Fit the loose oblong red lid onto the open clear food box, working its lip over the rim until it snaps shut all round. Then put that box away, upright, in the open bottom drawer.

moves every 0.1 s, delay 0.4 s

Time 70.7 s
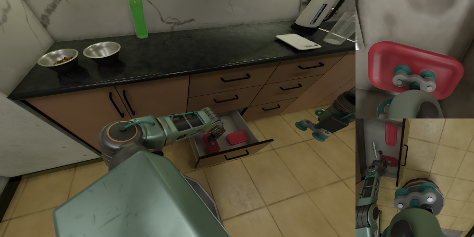C553 R599579296500600500564500423040e589507226 L566726355500600500524500403000e530608327

L500501500
hold
hold
hold
hold
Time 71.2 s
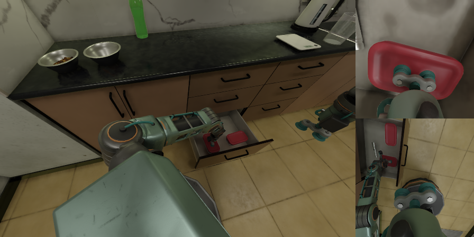C553 R599579296500600500564500423040e589507226 L566727355500600500524500403000e530609327

L499495500
L499487500
L500476500
L500466500
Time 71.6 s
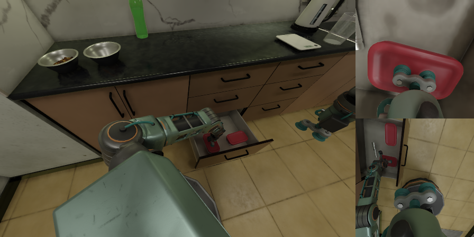C553 R599579296500600500564500423040e589507226 L566727355500600500524500403040e530609327

L501458500
L500452500
L500451500
L500453500
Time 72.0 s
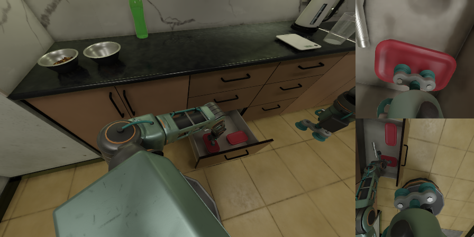C554 R599579296500600500564500423040e589507226 L565719355500600500524500403040e533601328

L500461500
L500469501
L500481500
L500492500
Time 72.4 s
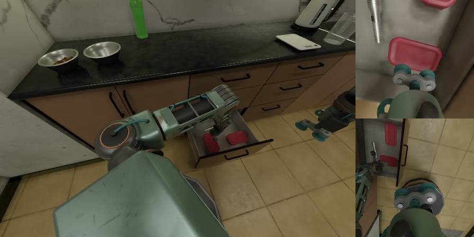C553 R599579296500600500564500423040e589507226 L566698355500600500524500403040e539579328

hold
hold
hold
hold
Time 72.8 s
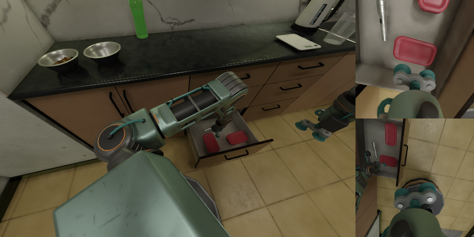C553 R599579296500600500564500423040e589507226 L566687355500600500524500403040e539565327

hold
hold
hold
hold
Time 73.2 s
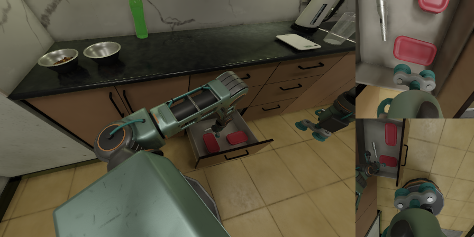C553 R599579296500600500564500423040e589507226 L566687355500600500524500403040e539565327

hold
hold
hold
hold
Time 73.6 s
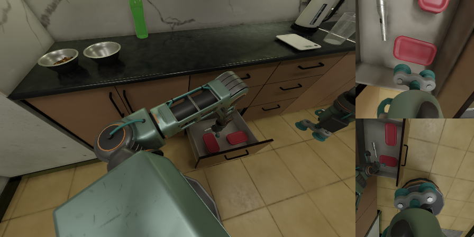C553 R599579296500600500564500423040e589507226 L566687355500600500524500403040e539565327

done
